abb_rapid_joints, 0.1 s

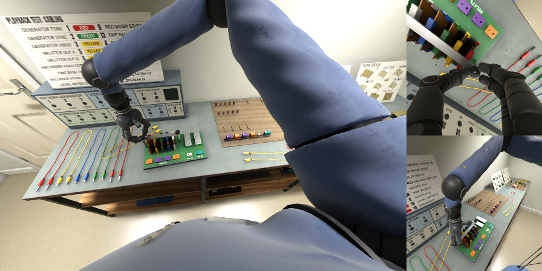R joints 107 -8 -111 97 -65 14 65, 615 270 137, 1 0 -100, -64 77 -1, 18, tips 0 -22 175, 15 17 176, -15 21 177. Torso joints 704. Base. Head -7 52. Camera 132 -10 713, 61 -7 -79, -12 -99 0
MoveAbsJ [107.3,-7.6,-111.0,96.8,-65.4,13.7,64.6], vmax, fine, tool0;
g_MoveTo 18.4;
Set_thumb [0.0,-21.9,175.1];
Set_index [15.2,16.7,176.0];
Set_middle [-15.2,21.4,177.2];
Set_torso [704.0];
Set_base [0.0,0.0,0.0];
Set_head [-7.0,51.8];

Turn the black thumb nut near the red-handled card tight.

MoveAbsJ [109.6,-8.4,-113.7,97.1,-61.6,15.3,40.8], vmax, fine, tool0;
g_MoveTo 16.6;
Set_thumb [0.0,-21.3,174.8];
Set_index [15.2,15.3,175.4];
Set_middle [-15.2,21.2,177.3];
Set_base [0.1,0.1,0.0];
